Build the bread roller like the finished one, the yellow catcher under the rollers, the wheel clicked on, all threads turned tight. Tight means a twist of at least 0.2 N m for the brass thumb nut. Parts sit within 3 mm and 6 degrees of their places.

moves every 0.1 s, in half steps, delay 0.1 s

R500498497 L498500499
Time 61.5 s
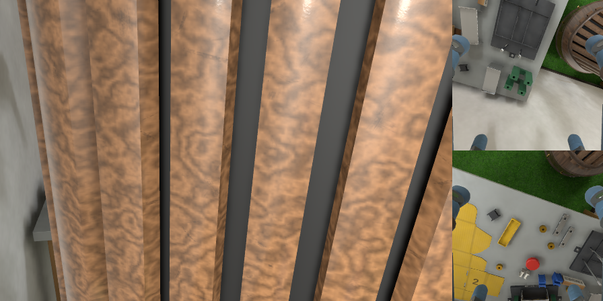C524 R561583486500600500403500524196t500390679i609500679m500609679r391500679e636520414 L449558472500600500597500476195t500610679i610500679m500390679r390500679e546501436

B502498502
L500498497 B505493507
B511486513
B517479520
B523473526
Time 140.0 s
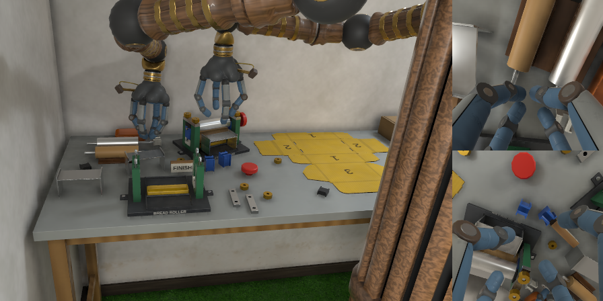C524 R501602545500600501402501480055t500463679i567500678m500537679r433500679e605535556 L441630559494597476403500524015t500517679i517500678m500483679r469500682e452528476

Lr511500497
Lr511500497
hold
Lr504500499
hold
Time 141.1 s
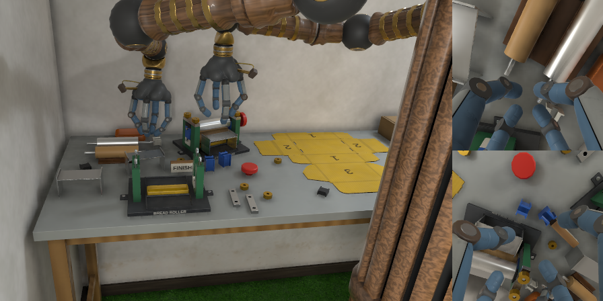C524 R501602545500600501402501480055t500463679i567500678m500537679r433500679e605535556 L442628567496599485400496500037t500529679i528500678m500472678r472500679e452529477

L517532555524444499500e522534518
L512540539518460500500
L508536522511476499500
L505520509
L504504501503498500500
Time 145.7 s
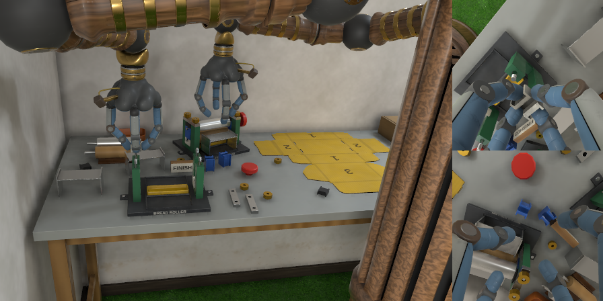C524 R501602545500600501402501480055t500463679i567500678m500537679r433500679e606536556 L447609486500600501402500480021t500520678i520500678m500479678r482500678e438516384

hold
hold
hold
Li491500494r509500494
Li506500500r494500500
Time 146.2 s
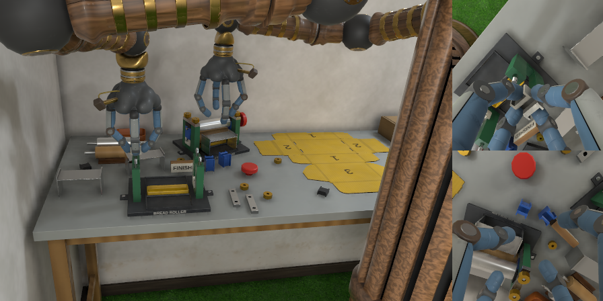C524 R502602545500600501402501480055t500463679i567500678m500537679r433500679e605536556 L447609486500600500402500480021t500520678i520500678m500479678r482500678e438516384

Li510500503
Li514500506r486500506
Li514500505r486500505
Li515500505r485500505
Li515500504r485500504
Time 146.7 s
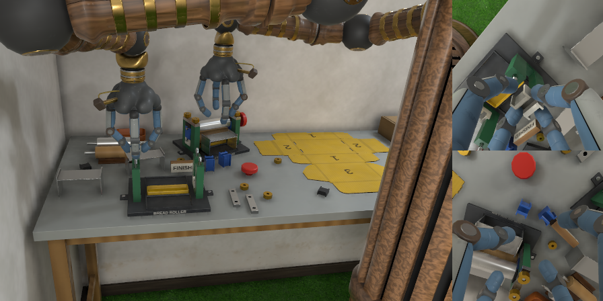C524 R501602545500600501402501480055t500463679i567500678m500537679r433500679e605536556 L447609486500600500402500480021t500520678i536500683m500479678r467500683e438516384

Li515500503r485500503
Li515500503r485500503
Li516500501r485500502
Li516500501r484500502
Lt500477486i516500501r484500501
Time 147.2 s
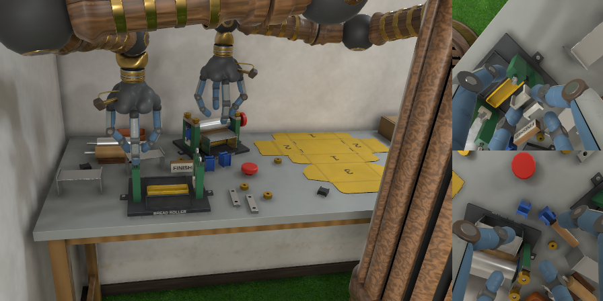C524 R501602545500600501402501480055t500463679i567500678m500537679r433500679e605536556 L447609486500600500402500480021t500520678i559500688m500479678r444500687e438516384

L503500500
L501510498499500502500
L500520497497500503500
L500524500
L503524500
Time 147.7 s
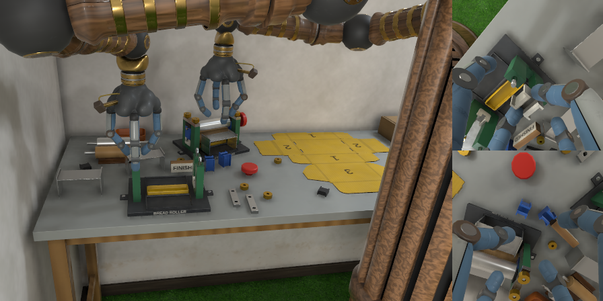C524 R501602545500600501402501480055t500463679i567500678m500537679r433500679e605536556 L446613486499600499402499480021t500520679i573500689m500480678r431500688e438518385

L504518498
L503510497
L501504498
L503502500
L503506500
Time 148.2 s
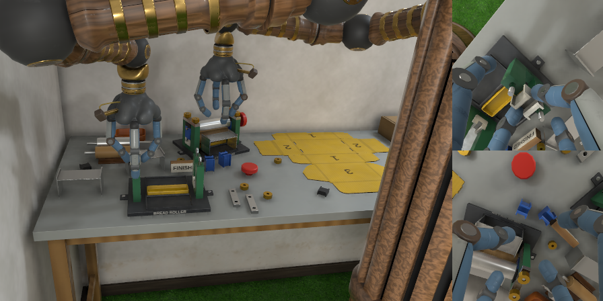C524 R501602545500600501402501480055t500463679i567500678m500537679r433500679e605536556 L446617486499600499402499480021t500520678i573500689m500480678r431500688e438521385

L501510498
hold
hold
L504498498
hold
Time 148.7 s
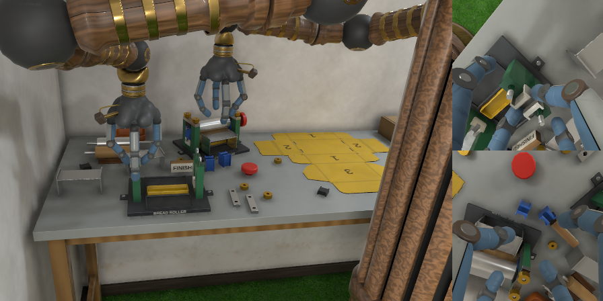C524 R501602545500600501402501480055t500463679i567500678m500537679r433500679e605536556 L446618486499600499402499480021t500520678i573500689m500480678r431500688e438521385

L503500500
L503512500
L503530500
L504546498
L504556498
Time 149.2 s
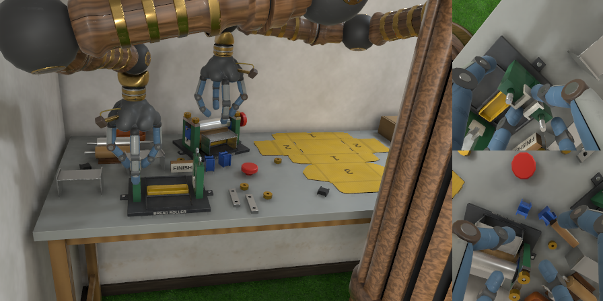C524 R502602545500600501402501480055t500463679i567500678m500537679r433500679e605536556 L446623486499600499402499480021t500520678i573500689m500480678r431500688e439525386

L501554498
L503544500
L503532500
L504520498e500508510
hold
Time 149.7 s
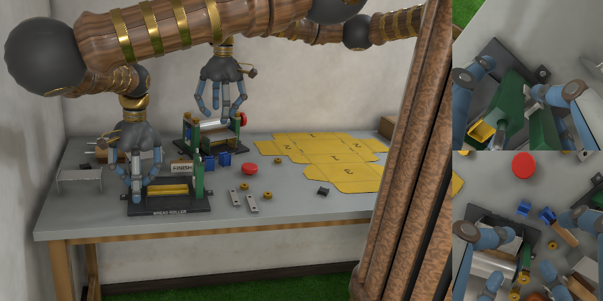C524 R501602545500600501402501480055t500463679i567500678m500537679r433500679e606536556 L446636486499600499402499480021t500520678i573500689m500480678r431500688e440532388

hold
hold
hold
hold
Lt500508499i506500498m500494500r494500498
hold
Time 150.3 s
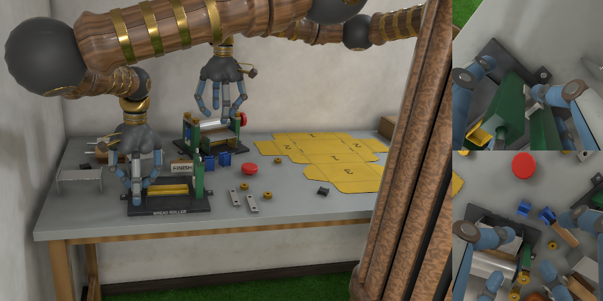C524 R501602545500600501402501480055t500463679i567500678m500537679r433500679e605536556 L446637486499600499402499480022t500521678i574500689m500479678r430500688e440531388

Lt500509499i506500498r494500498
Lt500510499i506500498m500494500r494500498
Lt500510501i506500497m500494499r494500497
Li506500498m500493500r494500498
Lt500503502i504500498m500491501r497500498
